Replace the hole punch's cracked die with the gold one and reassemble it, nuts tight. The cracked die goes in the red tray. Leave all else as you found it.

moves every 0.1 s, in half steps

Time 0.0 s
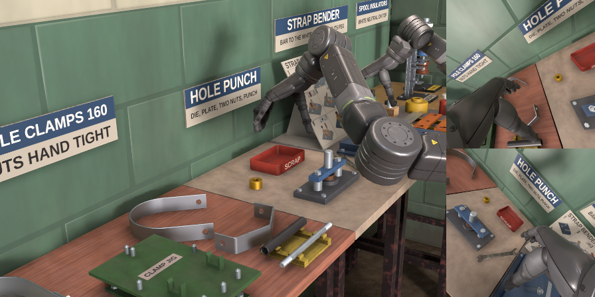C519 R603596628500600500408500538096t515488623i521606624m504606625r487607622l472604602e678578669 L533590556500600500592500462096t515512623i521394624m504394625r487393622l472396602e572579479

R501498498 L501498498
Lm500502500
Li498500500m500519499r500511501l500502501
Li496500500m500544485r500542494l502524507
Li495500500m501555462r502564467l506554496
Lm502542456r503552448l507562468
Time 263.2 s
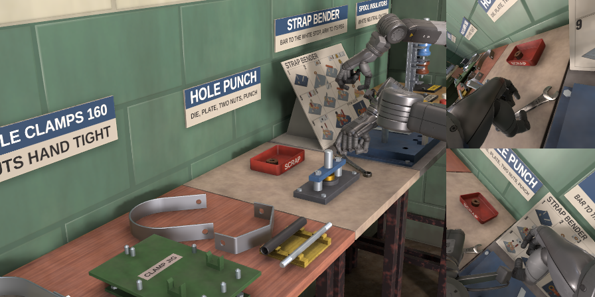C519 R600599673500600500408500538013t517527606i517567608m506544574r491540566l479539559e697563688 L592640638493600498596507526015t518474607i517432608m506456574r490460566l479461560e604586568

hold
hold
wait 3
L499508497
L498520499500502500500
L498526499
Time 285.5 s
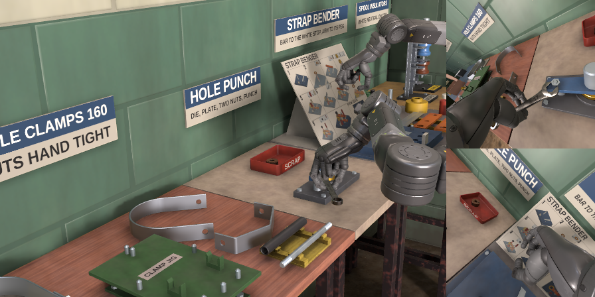C519 R600599673500600500408500538013t517527606i517567608m506544574r491540566l479539559e697563688 L560629560494600500600506505012t515468624i524441625m506440625r490457556l478458551e584592483

L499496504501500498500
L498496503501500496500
L498498503501500496500
L499498504
L500498507
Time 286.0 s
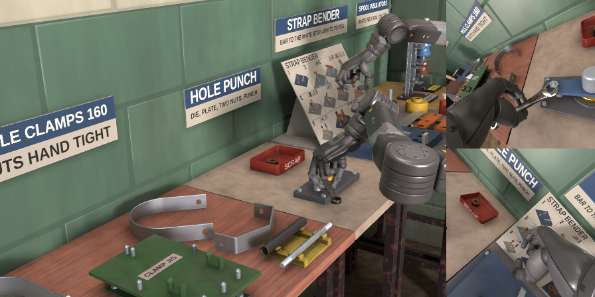C519 R600599673500600500408500538013t517527606i517567608m506544574r491540566l479539559e697563688 L560629562496600500600504505012t515468624i524441625m506440625r490457556l478458551e583592484

L500498507501500503500
L499498509
L498498506
Lt501489497m500504499
L500496500
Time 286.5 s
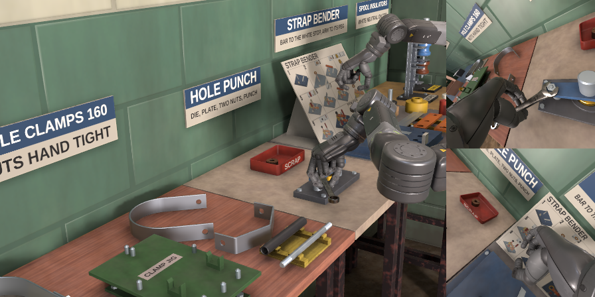C519 R600599673500600500408500538013t517527606i517567608m506544574r491540566l479539559e697563688 L559629564495600500600505505012t515467624i524440625m506440625r490457556l478458551e583592486

hold
hold
hold
L494498498500510500500t502483494i499509497m500508496
L488498497500520500500t503477491i498512496m499511495
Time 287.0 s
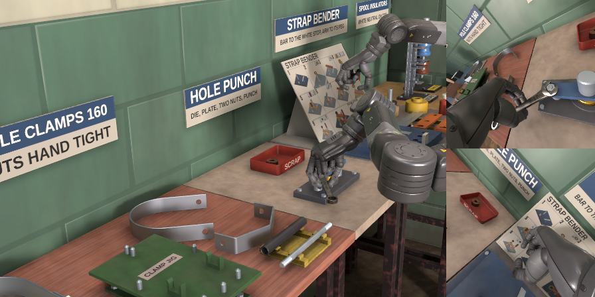C519 R600599673500600500408500538013t517527606i517567608m506544574r491540566l479539559e697563688 L558629564495600500600505501012t515467624i524441625m506440625r490457556l478458551e583592486

L482498495500524500500
L481496497501526498500t503476491i498512496
L479498499501526498500m500510496
L478498500500526500500e508496481
L478496500500524500500
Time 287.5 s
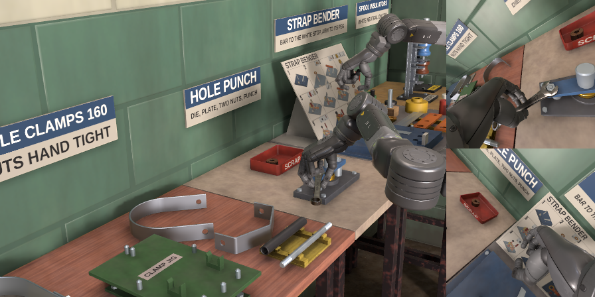C519 R600599673500600500408500538013t517527606i517567608m506544574r491540566l479539559e697563688 L554629564496600501598504478011t515468624i524442625m506441625r490457556l478458551e585593480

L480494501500524500500
L479498503501526498500
L479498503500526500500
L480496506500526500500
L480496506500524500500
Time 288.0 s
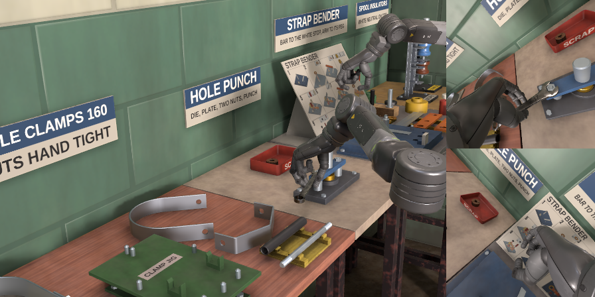C519 R600599673500600500408500538013t517527606i517567608m506544574r491540566l479539559e697563688 L549629566498600501590502457011t515468624i524442625m506442625r490457556l478458551e586593477

L478496507501524498500
L481496507500524500500
L485496505500516500500t502476491i498509497m499508497
hold
L496496499t501477491m500507497
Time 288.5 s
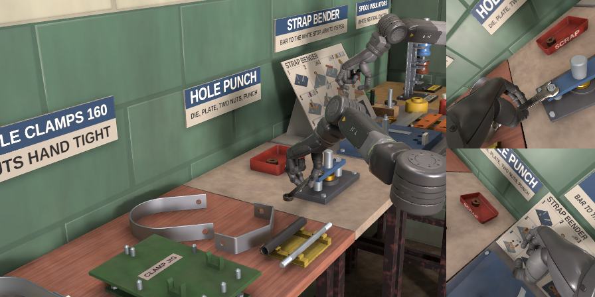C519 R600599673500600500408500538013t517527606i517567608m506544574r491540566l479539559e697563688 L547629567499600501584501445011t515469624i524443625m506442625r490457556l478458551e586594477

hold
Lt501478492i498508497m500506497
L494496501500504500500t501479492i498507497m499505497
L490496505500510500500
L486496507500516500500
L483496508500518500500t502474490i499508497m500506497
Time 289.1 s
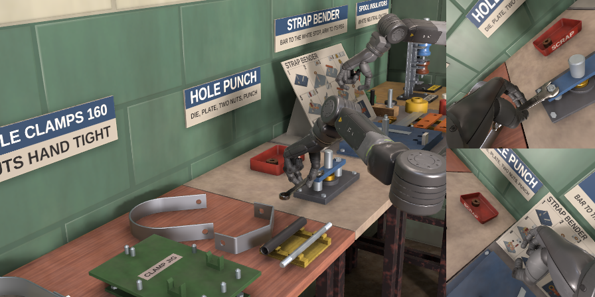C519 R600599673500600500408500538013t517527606i517567608m506544574r491540566l479539559e697563688 L545629568500600501579501439012t515470624i523443625m506443624r490457556l478458551e586594477

L486496507500514500500t502472489
hold
Lt502473490
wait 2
L490496505498506499500
L487494508498510499500
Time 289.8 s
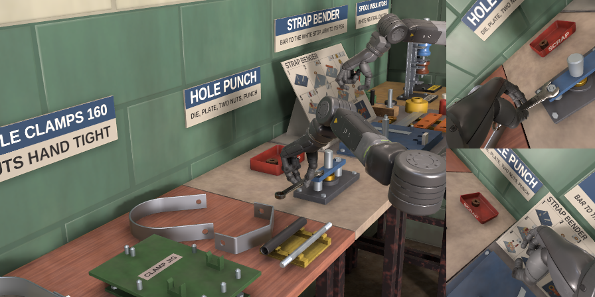C519 R600598673500600500408500538013t517527606i517567608m506544574r491540566l479539559e697563688 L544629569501600500575499434011t515470624i523443625m507443624r490457556l478458551e585594479

L487494508498508499500
hold
hold
hold
L491494506502506501500
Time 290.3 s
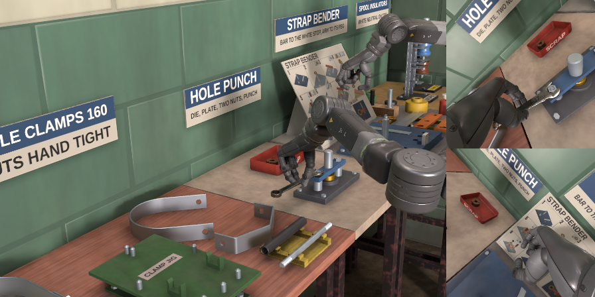C519 R600598673500600500408500538013t517527606i517567608m506544574r491540566l479539559e697563688 L543629570502600499573498431011t515470624i523444624m507443624r490457556l478458551e585594480

L489494510500512500500
L489494510
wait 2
Lm499505498
hold
L492496505502504501500i499506498e499492502
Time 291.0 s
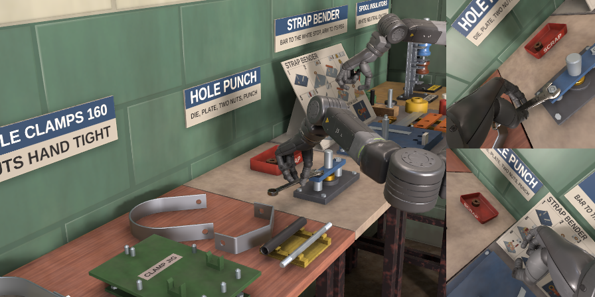C519 R600598673500600500408500538013t517527606i517567608m506544574r491540566l479539559e697563688 L542629571502600498569497427011t515470624i523444624m506443624r490457556l478458551e584594481

L490496508502510501500
L489494510502512501500
hold
Lt502473490
Lm500504498
Lt502474490
hold
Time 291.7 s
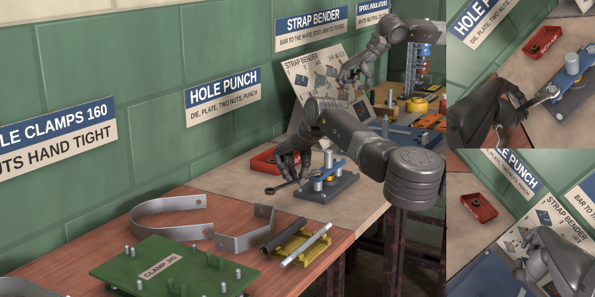C519 R600598673500600500408500538013t517527606i517567608m506544574r491540566l479539559e697563688 L542629572502600499564498423012t515470624i524444625m506443624r490457556l478458551e584594482

L493496507499504502500
L491496511497506501500m500504499
L491496511500506500500
Li499505498
hold
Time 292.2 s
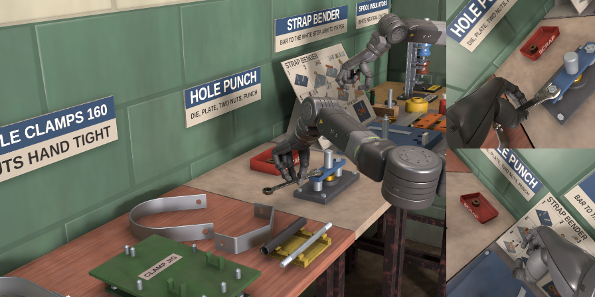C519 R600598673500600500408500538013t517527606i517567608m506544574r491540566l479539559e697563688 L541629573502600498561497421012t515470624i524444624m506443625r490457556l478458551e584594483

Lm500503498
Lt502475491i499504499
L494494506500502500500m499503499
L492494509500508500500
L491494511500508500500t502474491
Lt501475491i499504498
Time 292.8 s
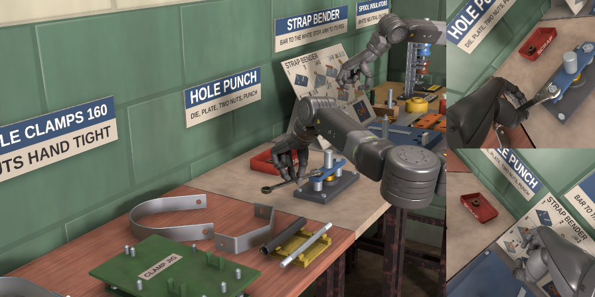C519 R600598673500600500408500538013t517527606i517567608m506544574r491540566l479539559e697563688 L541629573503600497558496419012t516471624i523444625m506443625r490457556l478458551e583594484

L495494508502502501500m500502499
Lt501476492i499503499
Lt501476491
Lt501474491
L493494510501504503500
L491496513499510502500t501475491
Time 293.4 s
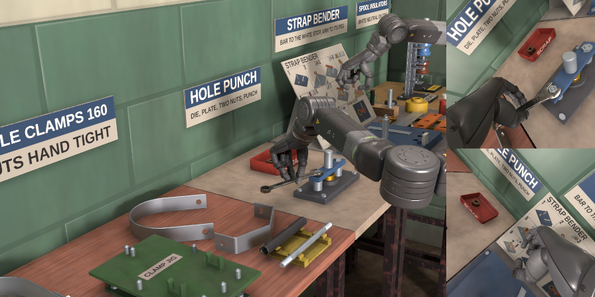C519 R600598673500600500408500538013t517527606i517567608m506544574r491540566l479539559e697563688 L540629574502600497556496417012t516471625i523444625m506443625r490457556l478458551e583594484

L492496512500508500500
Lt500475491
L496494507
hold
Li500502499m500501499
L495494508502502501500
L493496510502506501500
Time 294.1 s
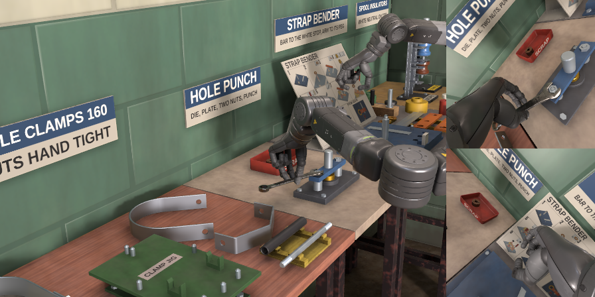C519 R600598673500600500408500538013t517527606i517567608m506544574r491540566l479539559e697563688 L540629574503600497553496415012t516471625i523444625m506443625r490457556l478458551e583594486

L494496513502508501500t500474490i499503499m500502499
Lt500471489i499504499m500503499
hold
Li499504498
Lt500472489
L495494508t500473490i500503499
L493494510502504501500t500472489
L494494513502508501500t500471488i500504499
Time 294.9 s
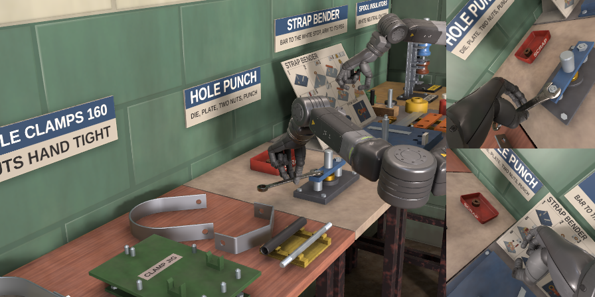C519 R600598673500600500408500538013t517527606i517567608m506544574r491540566l479539559e697563688 L539629575502600497549496413012t515471624i523444625m506444625r490457556l478458551e583595486

L494494513
Lt500472489
Lm500502499
Lt500473490i499503499
hold
L496494509501504503500t500474490
L494494513501508503500m500501500
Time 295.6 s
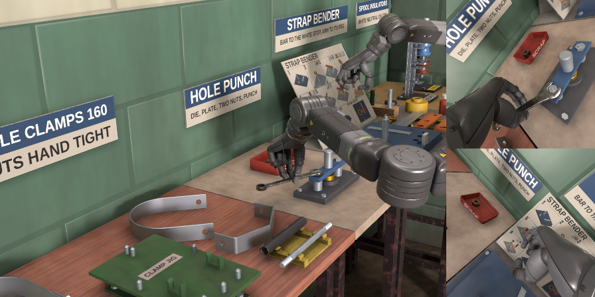C519 R600598673500600500408500538013t517527606i517567608m506544574r491540566l479539559e697563688 L539629575502600497546496411012t515471624i523444625m506443625r490457556l478458551e582595487

L493494515502508501500i500502499
L494494513
Lt502475492i499507497m499507496
Lt502474491
hold
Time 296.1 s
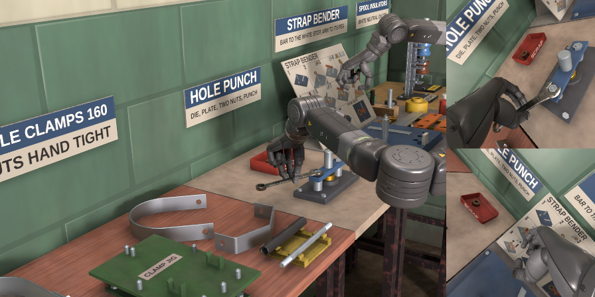C519 R600598673500600500408500538013t517527606i517567608m506544574r491540566l479539559e697563688 L539629576502600497543496410012t517473625i523446624m505446623r490457556l478458551e582595488

Lt500474491i499504498m500503498
L501494503505500503500t499476492i499502499m500501499
L503494495510498507500t499478494i499501500m501500500
L507496490513498506500t499480494
L508498488511498505500t499482495m500501500
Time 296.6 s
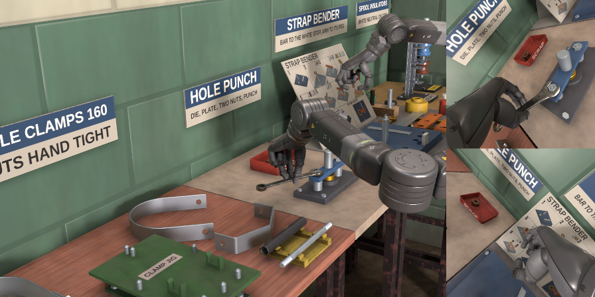C519 R600599673500600500408500538013t517527606i517567608m506544574r491540566l479539559e697563688 L539629575499600502544502410012t517471624i523444625m506444624r490457556l478458551e583596484

L507498490507494504500t498484496
L505496492503490502500t498486496i499506497m499504498
L501496491t498488496
L497496491
L495496490t499489497
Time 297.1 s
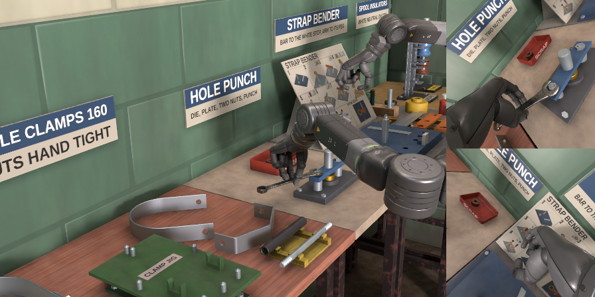C519 R600599673500600500408500538013t517527606i517567608m506544574r491540566l479539559e697563688 L539629573497600505548505413012t516469624i523442625m506442625r490457556l478458551e585597480

L493498488i499506498
L492498487
L490498486
L490496486
L492496487
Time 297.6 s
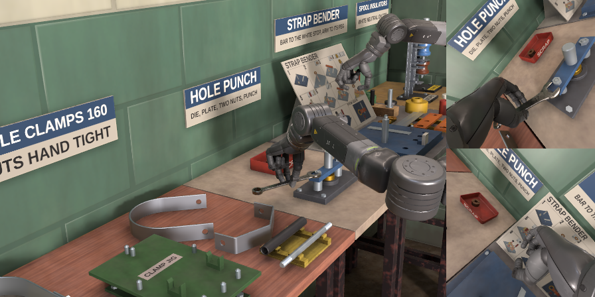C519 R600599673500600500408500538013t517527606i517567608m506544574r491540566l479539559e697563688 L537629570498600505548505413012t515469624i523443625m506442625r490457556l478458551e585597479

L495486492500498500500
L501474498
L506458502500496500500e499476502
L509450504500494500500
L511442502500490500500
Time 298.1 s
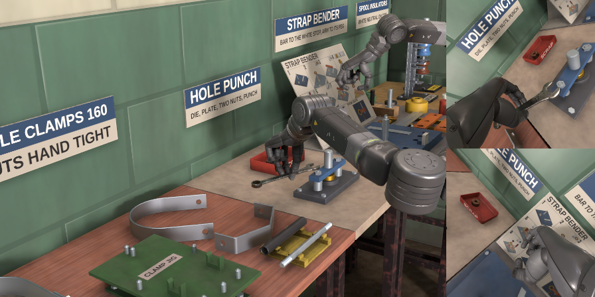C519 R600599673500600500408500538013t517527606i517567608m506544574r491540566l479539559e697563688 L537622570498600505551505414012t515469624i523443625m506442625r490457556l478458551e585593479

L514442504500488500500
L519454508500484500500
L527472510500478500500
L532488514500470500500
L536494514500466500500
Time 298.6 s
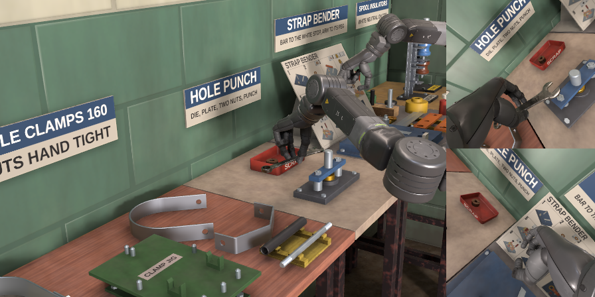C519 R600599673500600500408500538013t517527606i517567608m506544574r491540566l479539559e697563688 L541614571497600504562505422012t515469624i523443624m506442625r490457556l478458551e585589480

L540498516500464500500
L542498516498462499500
L543498518500460500500
L543496518500460500500e492480535
L544498517500460500500e492476538
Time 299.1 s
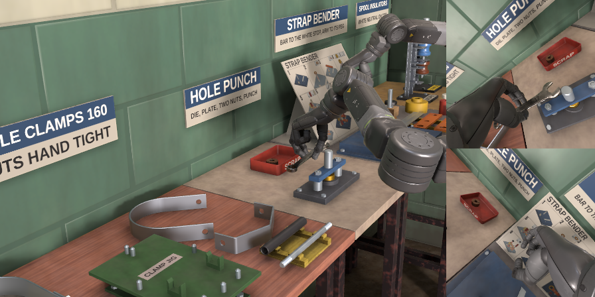C519 R600599673500600500408500538013t517527606i517567608m506544574r491540566l479539559e697563688 L551614576496600503586505449012t515470624i523443624m506442625r490457556l478458551e583585485

L544496517500460500500
L543498518500460500500
L541496517500460500500
L541496517500460500500
L542498516500460500500
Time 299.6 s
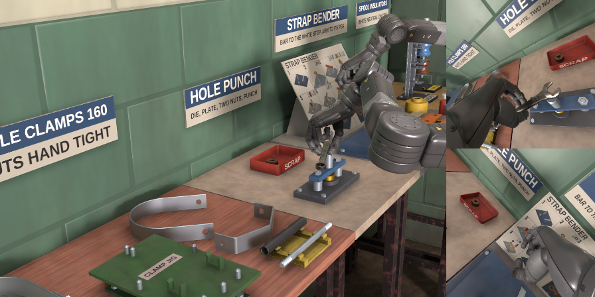C519 R600599673500600500408500538013t517527606i517567608m506544574r491540566l479539559e697563688 L562613581495600501598505482012t515470624i523443624m506442625r490457556l478458551e581581498

L542498516500460500500e500468562
L544498517498460499500e505458563
L542496516500460500500e511450564
L544496517500460500500e512458563
L540496516500460500500e516456560
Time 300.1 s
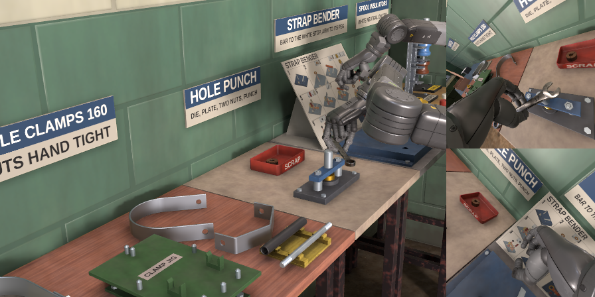C519 R600599673500600500408500538013t517527606i517567608m506544574r491540566l479539559e697563688 L572614586495600499598506516012t515470624i523443624m506442625r490457556l478458551e583571513

L541496517500460500500e519458562
Re501496498 L541498515500460500500e522462562
L542496516500460500500e523468560
L542500516501460498500e525470557
L540496516500460500500e533458555
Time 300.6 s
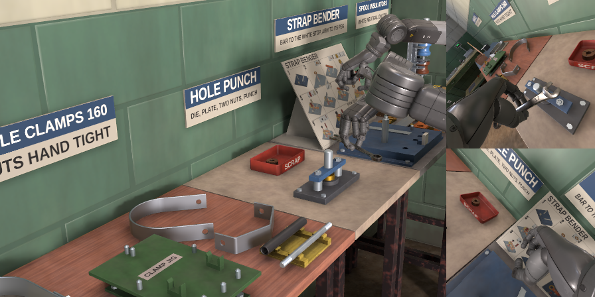C519 R600599673500600500408500538013t517527606i517567608m506544574r491540566l479539559e697562688 L583613590495600497587505549012t515470624i523443624m506442625r490457556l478458551e588562528

L542498516500460500500e536460555
L542496516500460500500e537464553
L542498516501462498500e536474552
L541496517501462498500t501489497e536476547
L540498516500462500500e534482546
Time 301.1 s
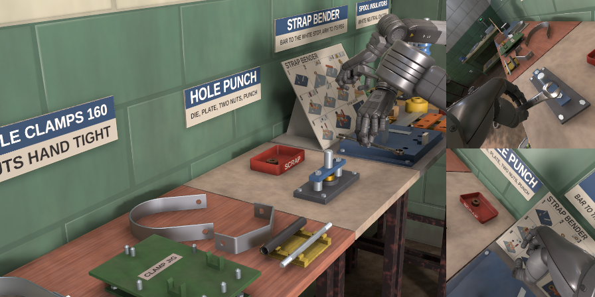C519 R600599673500600500408500538013t517527606i517567608m506544574r491540566l479539559e697562688 L593614595497600496565505576012t515470624i523443624m506442625r490457556l478458551e597554541

Re499506502 L538500515500464500500e530486541
L530522510500472500500e513510532
L521544504501480498500e497530527
L512554500e484544518
L503550499e483540511
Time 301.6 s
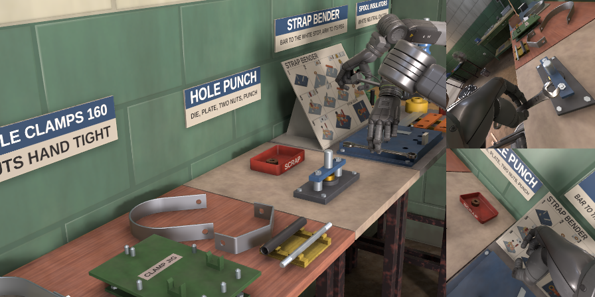C519 R600599673500600500408500538013t517527606i517567608m506544574r491540566l479539559e697563688 L600621598498600495547505588012t515470624i523443624m506442625r490457556l478458551e599557548

L501538498500500500500e488534511
L499526497e490528508
L499518497e491524506
L498514496e490522501
L499508497e494514501
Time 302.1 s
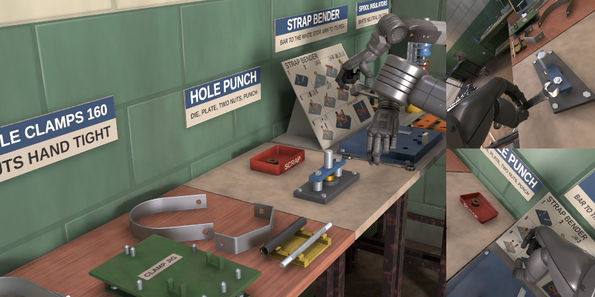C519 R600598673500600500408500538013t517527606i517567608m506544574r491540566l479539559e697563688 L599628598498600495547505588012t515470624i523443624m506442625r490457556l478458551e596564549

Le496510499
hold
hold
hold
hold
hold
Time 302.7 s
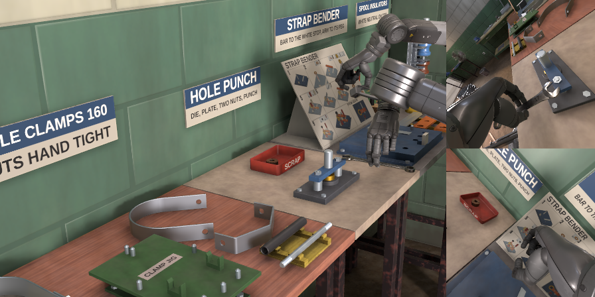C519 R600599673500600500408500538013t517527606i517567608m506544574r491540566l479539559e697563688 L599629598498600495547505588012t515470624i523443624m506442625r490457556l478458551e596565549

L495496497
L490496493499502502500
L489496495
L493498496497502501500
L494498498500502500500
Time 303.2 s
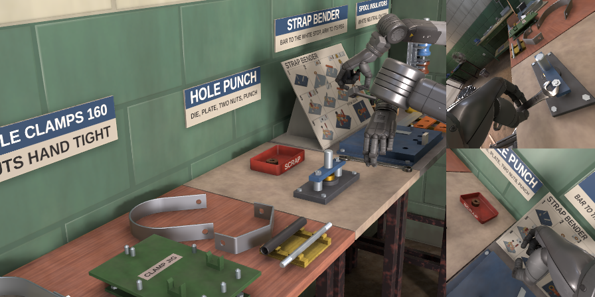C519 R600599673500600500408500538013t517527606i517567608m506544574r491540566l479539559e697563688 L597629597497600494548507588012t516470624i523443625m506442625r490457556l478458551e596565549

L497498498504500498500
L496496499506500499500
L494496498
L493498500
L493498500497500501500
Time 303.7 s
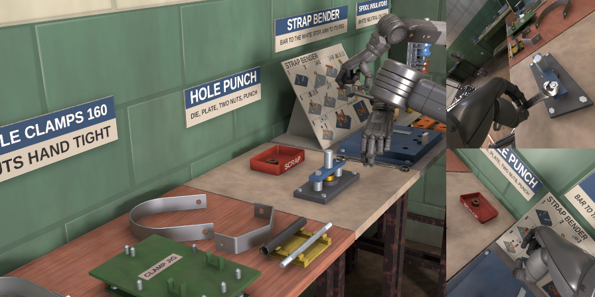C519 R600599673500600500408500538013t517527606i517567608m506544574r491540566l479539559e697563688 L595629598498600496548504588012t516470624i523443625m506442625r490457556l478458551e595565548

L493498500
L491496499
hold
hold
hold
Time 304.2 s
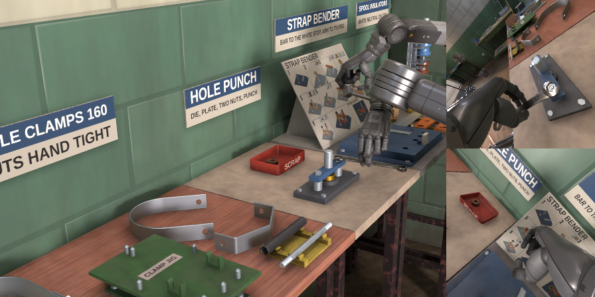C519 R600599673500600500408500538013t517527606i517567608m506544574r491540566l479539559e697563688 L594629598498600495548505588012t516470624i523443625m506442625r490457556l478458551e595565548

L498498492502510501500t499486496i499508497
L494498484503520499500t500478492i499511495m500509496
L491496480503526499500t500476491i498512495m500510496e491486473
L489496481501526498500t501475491i498513495e500470474
L489498481500526500500e509460479
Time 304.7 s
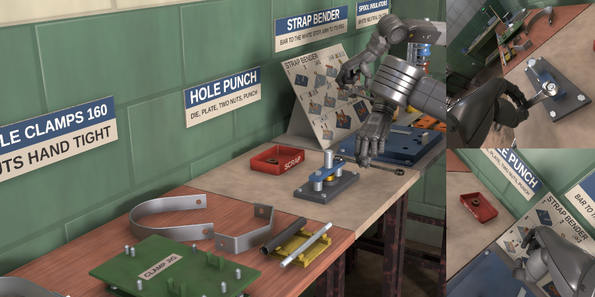C519 R600599673500600500408500538013t517527606i517567608m506544574r491540566l479539559e697563688 L592629595498600497563504578011t516470625i523444624m506444624r490457556l478458551e594562544

L486496481500526500500e511456476
L486496481500524500500e510462478
L485496483501524498500e503474473
L483496482501526498500t500475491i498510496m500507496e495486471
L483500482501526498500e490494467
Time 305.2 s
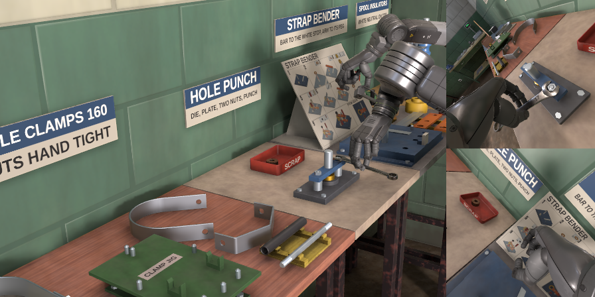C519 R600599673500600500408500538013t517527606i517567608m506544574r491540566l479539559e697563688 L588629592498600498578503562011t516470625i524444624m506444624r490457556l478458551e595554537

L482496484502526501500t500477492m499506497
L481498485502524501500
L478496486500524500500i498509496
L478496486500524500500
L486496489500516500500t501476491
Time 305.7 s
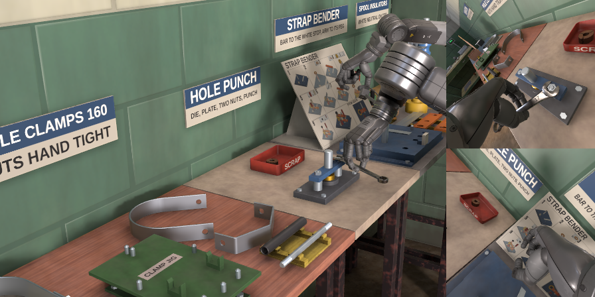C519 R600599673500600500408500538013t517527606i517567608m506544574r491540566l479539559e697563688 L585629589499600499589502546011t516471625i523445624m505445624r490457556l478458551e593554529

L491498492t501474491i498509497
Lt501473490i498510496m500506497
Lt501472490
Lt501473490
L493496493500502500500
L485496490501508498500
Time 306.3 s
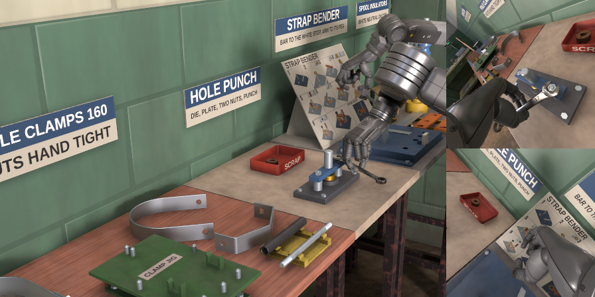C519 R600599673500600500408500538013t517527606i517567608m506544574r491540566l479539559e697563688 L584629589499600499591501542011t516471625i522445624m506445624r490457556l478458551e592554528

L483496489502510497500t500474491i499509496m500505498
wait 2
Lt500475491i499507497m500504498
hold
L494496494t500476492
L488496492502504501500t500477492
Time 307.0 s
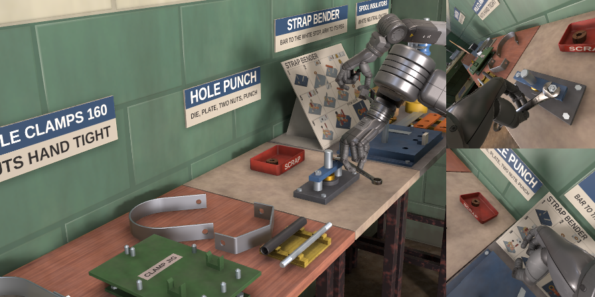C519 R600599673500600500408500538013t517527606i517567608m506544574r491540566l479539559e697563688 L583629588501600500593499538011t515471625i523445624m506445624r490457556l478458551e591554525

L484496492501510498500m500503499
L484496492
hold
Lt501475492
hold
hold
